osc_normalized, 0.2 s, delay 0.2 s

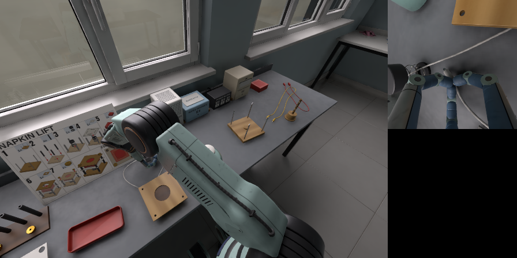R 509 72 18, -17 -50 -85, 28 80 -53, 3, tips 0 -7 131, 10 5 132, -9 4 132. Base. Camera 41 165 720, 56 -39 -74, -57 -82 0

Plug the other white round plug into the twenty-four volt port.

[-0.001, 0.000, 0.071, 0.000, 0.000, 0.000, 1.00, 0.000, 0.000, 0.000, 0.000, 0.000, 0.000, 0.000, 0.000, 0.000, 0.000, 0.000, 0.000]
